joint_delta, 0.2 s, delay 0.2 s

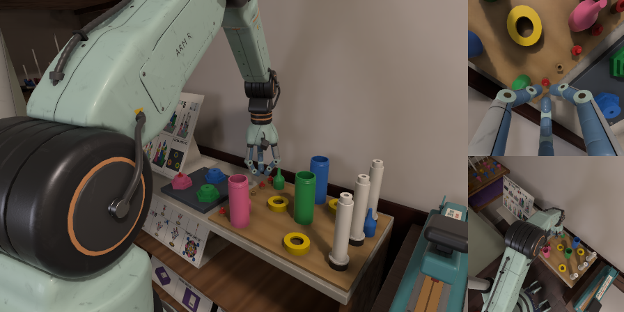R joints -32 45 84 -5 46 -79, 475 308 71, -1 0 -100, -41 91 0, 14, tips 0 -15 146, 13 7 147, -13 8 146. Torso joints 284. Base. Camera -22 -268 448, 52 75 -40, 81 -59 -5

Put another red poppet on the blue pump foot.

R501507499500495505501t500500500i500500500m501499500 B500500500
